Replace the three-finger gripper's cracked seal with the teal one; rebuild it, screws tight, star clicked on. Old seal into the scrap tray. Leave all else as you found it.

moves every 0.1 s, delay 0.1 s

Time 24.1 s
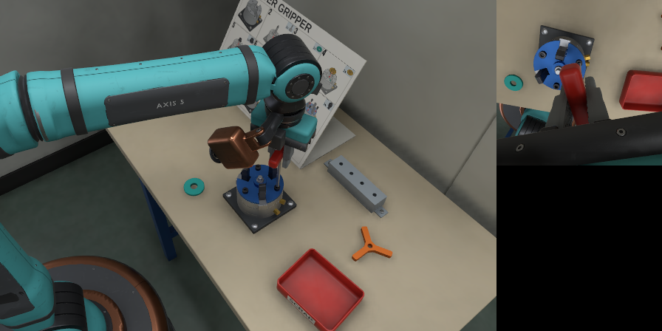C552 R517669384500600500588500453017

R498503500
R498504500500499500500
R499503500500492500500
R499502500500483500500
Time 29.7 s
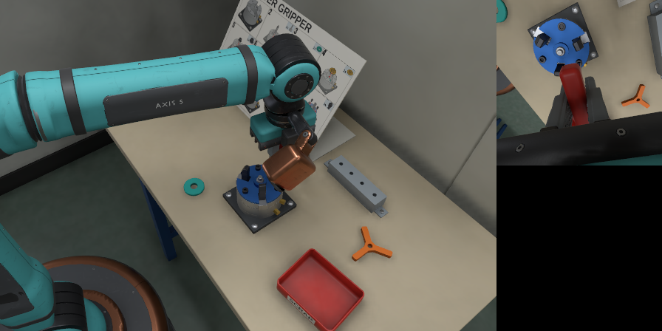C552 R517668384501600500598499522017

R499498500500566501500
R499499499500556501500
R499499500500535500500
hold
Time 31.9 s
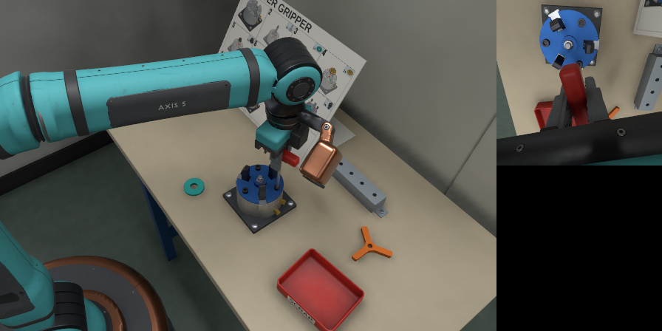C552 R517670384500600500544500590017

R499499500500432500500
R499499500500432500500
R499499500500432500500
R499499499501432500500
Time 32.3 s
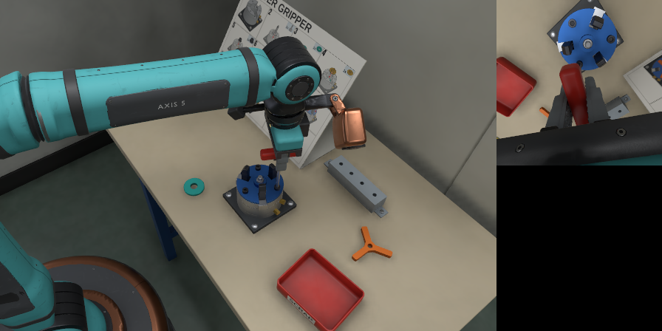C552 R517670384500600499464501593017

R499499499501432500500
R499499499501432500500
R499499500500432500500
R499499500500432500500
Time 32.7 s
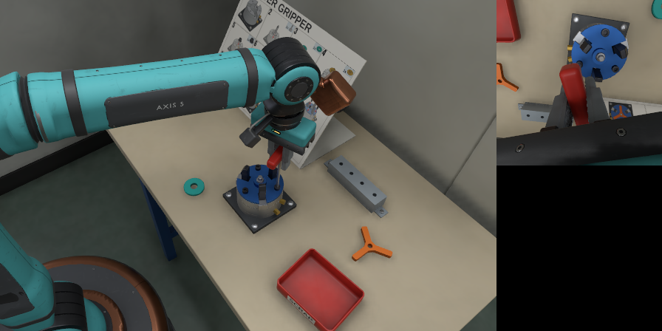C552 R517670384501600500407501536017

R499499500500432500500
R499499500500432500500
R499499500500432500500
R499499500500432501500
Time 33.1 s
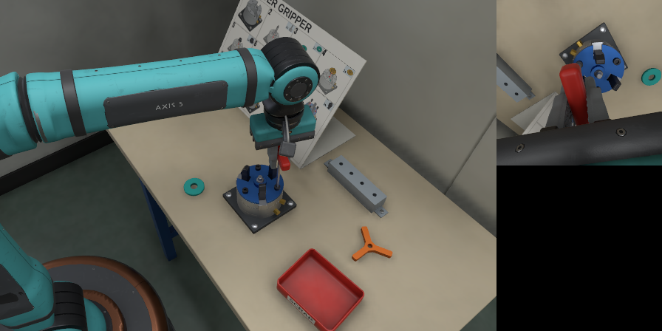C552 R517670384501600500411501455017

R499499500500432501500
R499499500500432501500
R498499500500432500500
R498499500500434500500
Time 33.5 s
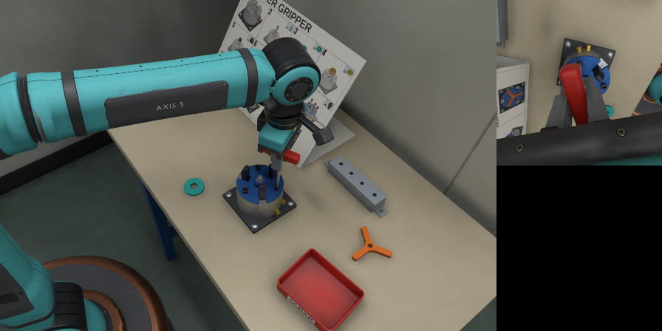C552 R517670384500600501473501404017

R498496500499453500500
R499494500499480501500
R499492500500515501500
R499493500500541501500
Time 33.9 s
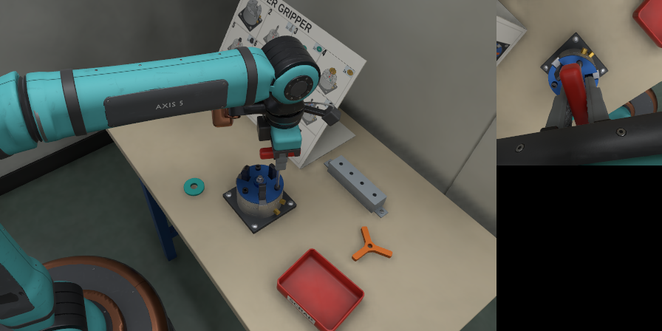C552 R517669384500600500507500400017

R499496499500558500500
R499498500500564500500
R499499500501565500500
R499499500501566500500
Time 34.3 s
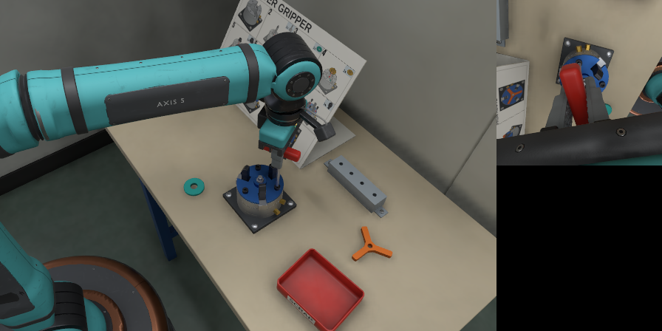C552 R517668384500600500438500422017

R499499499500566499500
R499499499500566499500
R499498500500566499500
R499498500500566500500
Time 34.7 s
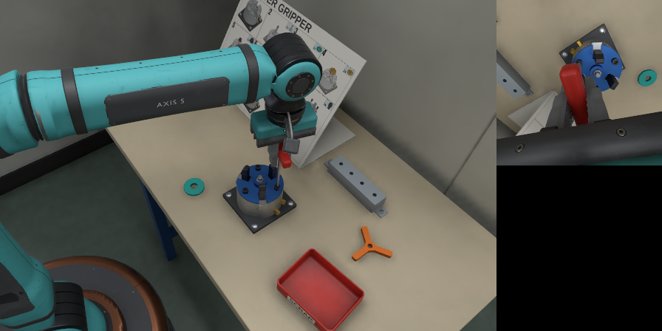C552 R517668384500600500400500491017

R499499500500566500500
R499499500500565500500
R499499499500565500500
R499498499500566500500
